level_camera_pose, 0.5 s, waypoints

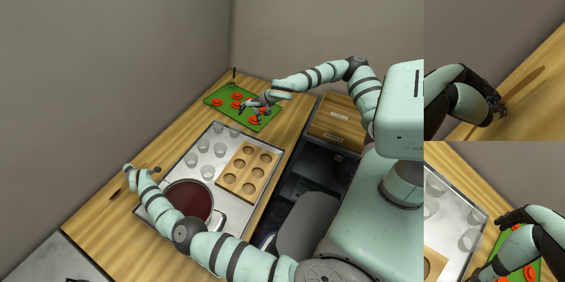R 151 590 637, 0 100 0, -76 0 65, 81, tips 13 -10 103, 18 89 104, 3 90 105. L -355 752 463, -18 95 25, 75 30 -59, 0, tips 11 -32 103, 16 -45 104, 2 -45 103. Base. Camera 772, -1 76 65, 100 2 0
R538648409500600500424500565081t500500500i500500500m500500500 L411688366482595525575530441000t500500500i500500500m500500500 B500500500

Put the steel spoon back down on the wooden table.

L412688365482595526575530441026t502514501i501486501m500487502
